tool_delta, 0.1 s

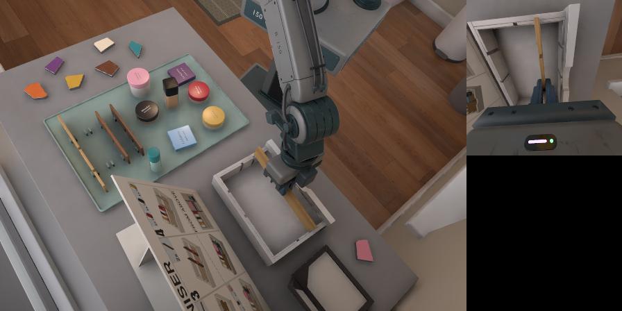R 204 644 263, 8 99 -13, 83 1 56, 4. Camera 721, 13 88 46, 99 -14 0

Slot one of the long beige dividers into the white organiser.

R499500501500499500496
